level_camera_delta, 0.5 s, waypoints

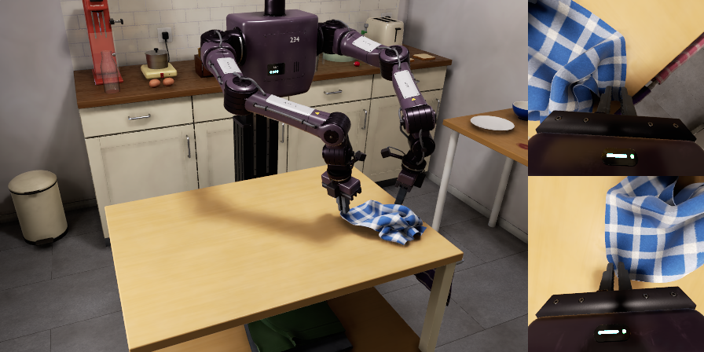R 242 736 1186, 19 96 18, 67 1 -74, 7. L 422 740 1230, -15 99 8, 48 0 88, 15. Base. Camera 1597, 0 47 88, 100 0 0

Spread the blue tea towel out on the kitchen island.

R500500500499500500494 L500518499499502497513 B501500500
